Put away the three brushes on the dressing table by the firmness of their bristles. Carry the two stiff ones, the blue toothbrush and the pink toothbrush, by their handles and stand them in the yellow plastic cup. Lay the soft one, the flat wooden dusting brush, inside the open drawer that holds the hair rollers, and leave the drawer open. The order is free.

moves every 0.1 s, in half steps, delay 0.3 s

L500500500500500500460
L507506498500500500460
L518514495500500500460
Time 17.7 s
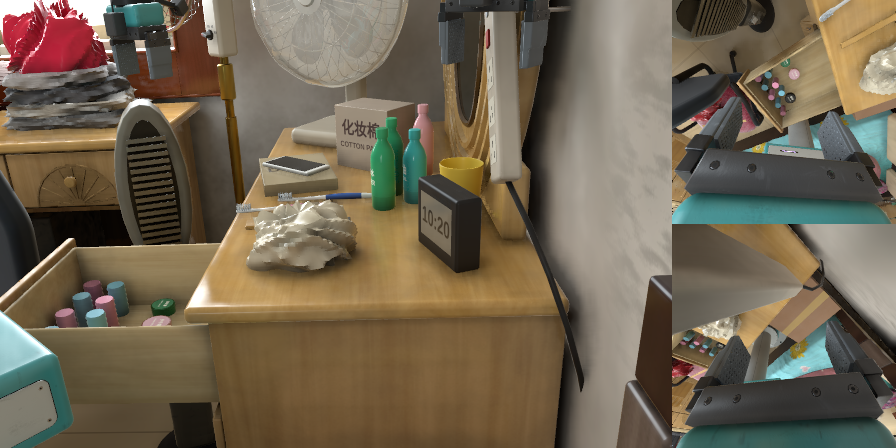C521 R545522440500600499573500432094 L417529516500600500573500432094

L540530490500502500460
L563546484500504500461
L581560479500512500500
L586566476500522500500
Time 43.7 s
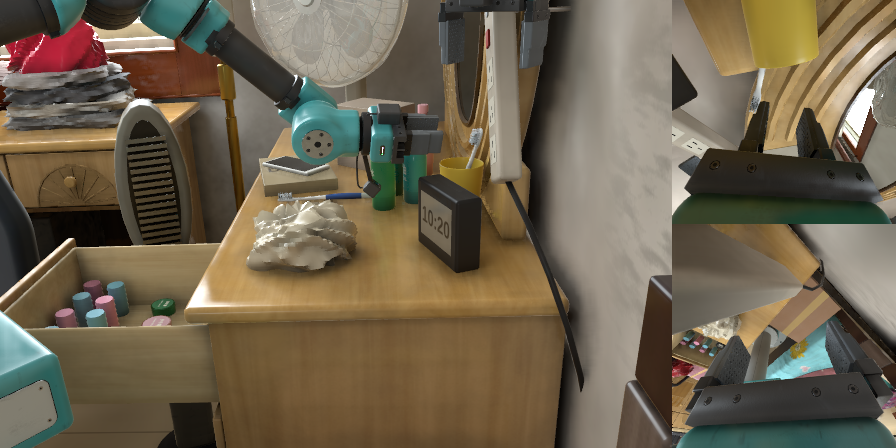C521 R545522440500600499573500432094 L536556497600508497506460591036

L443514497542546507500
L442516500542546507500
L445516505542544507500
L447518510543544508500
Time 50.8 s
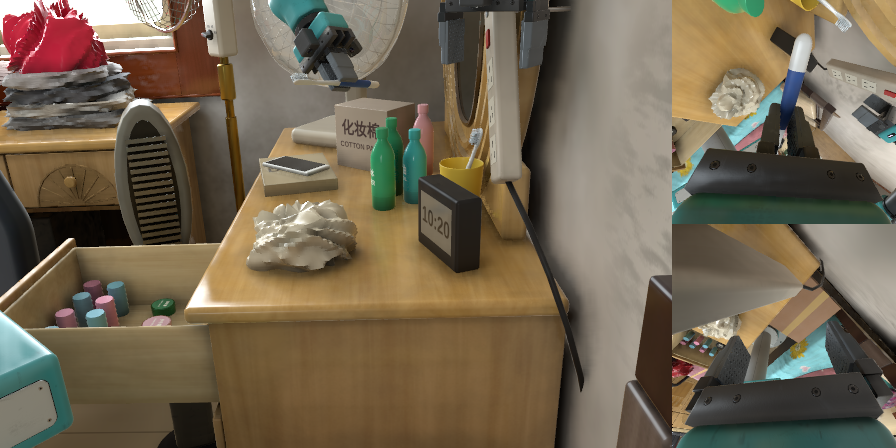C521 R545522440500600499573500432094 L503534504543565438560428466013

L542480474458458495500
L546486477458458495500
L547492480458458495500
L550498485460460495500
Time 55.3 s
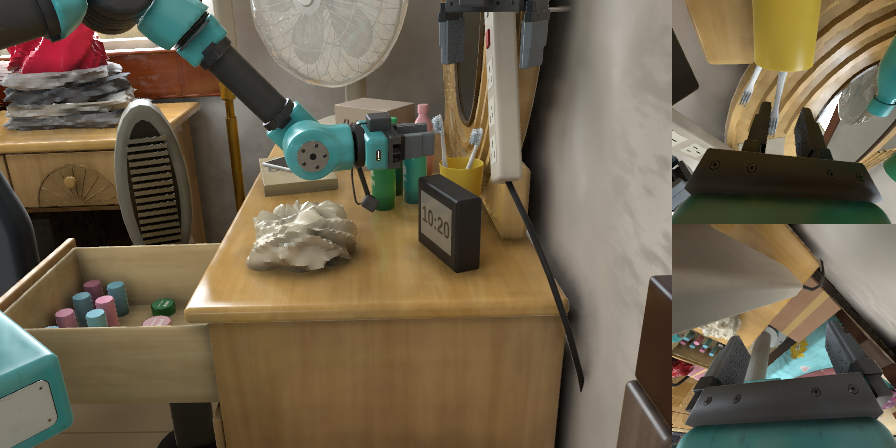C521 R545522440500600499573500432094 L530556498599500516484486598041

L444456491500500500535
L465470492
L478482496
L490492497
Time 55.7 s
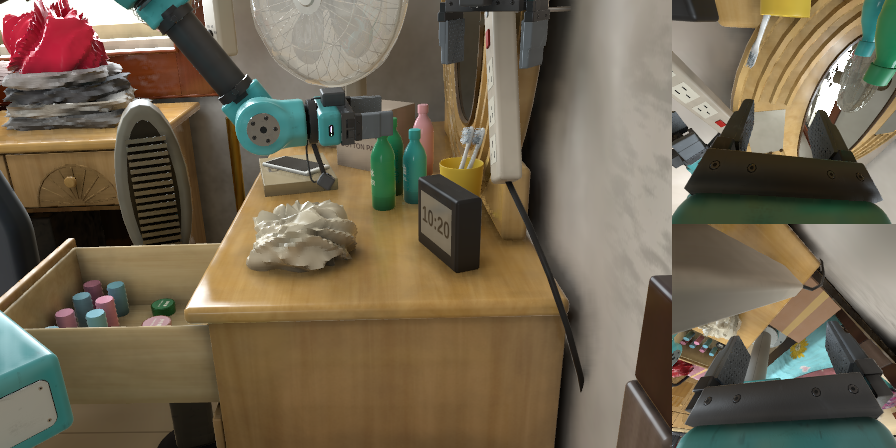C521 R545522440500600499573500432094 L515545495599500516484486598077

hold
hold
hold
hold
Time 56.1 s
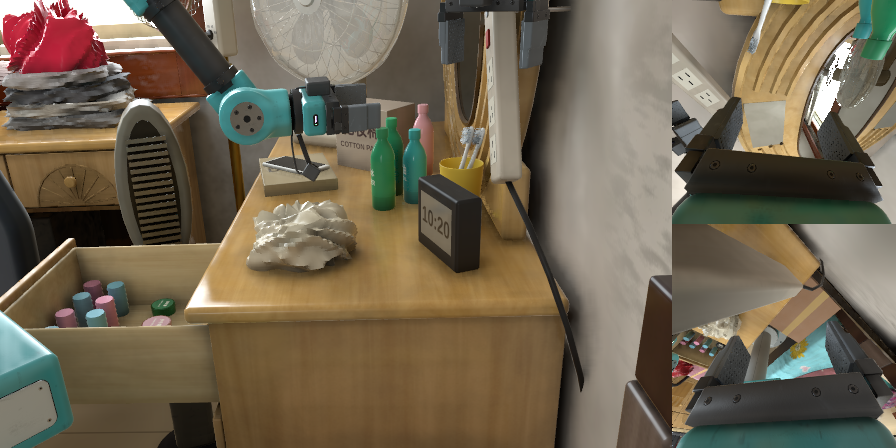C521 R545522440500600499573500432094 L512542495599500516484486598094

hold
hold
hold
hold
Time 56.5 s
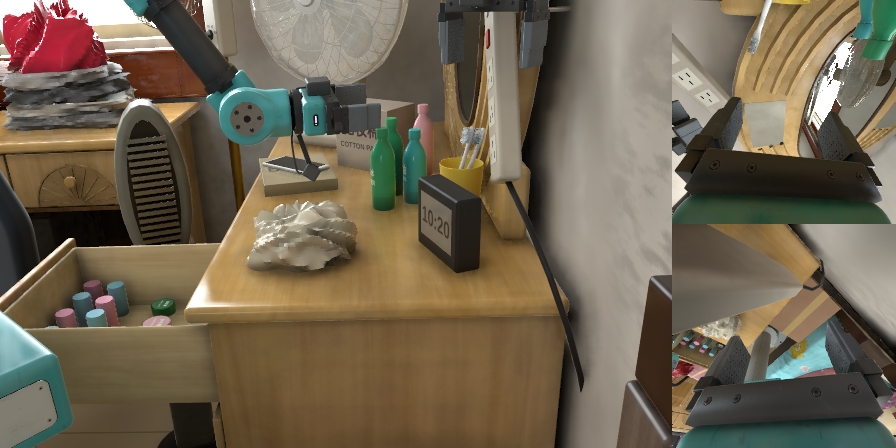C521 R545522440500600499573500432094 L512542495599500516484486598094

hold
hold
hold
hold
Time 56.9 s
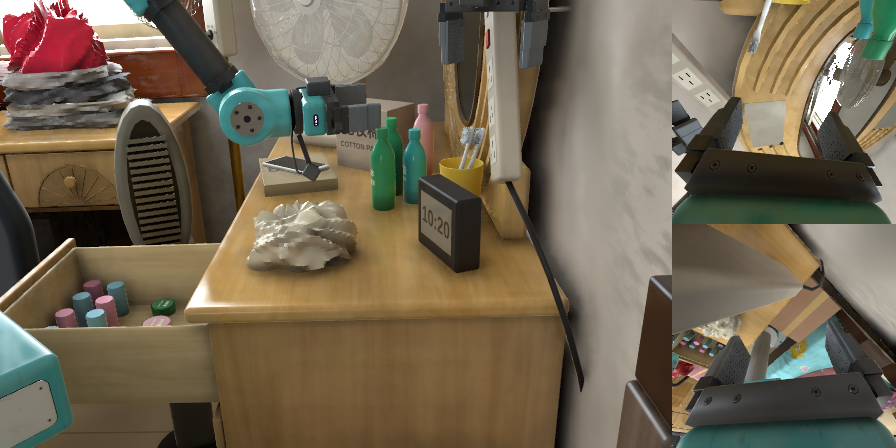C521 R545522440500600499573500432094 L512542495599500516484486598094

done
